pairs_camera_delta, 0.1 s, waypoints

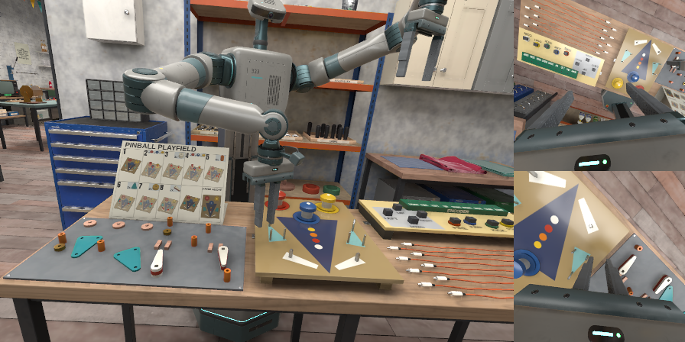R 21 133 693, -7 95 30, -83 11 -55, 29. L 486 -296 786, -7 95 30, -87 9 -48, 128. Base. Camera 452, 7 -95 -30

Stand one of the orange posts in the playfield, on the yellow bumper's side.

R: position x=-59 y=+25 z=-61 rotation rx=+0.2 ry=+0.0 rz=-0.1 | L: position x=+0 y=+0 z=+0 | base forward=+0 left=+0 turn_left=+0.0
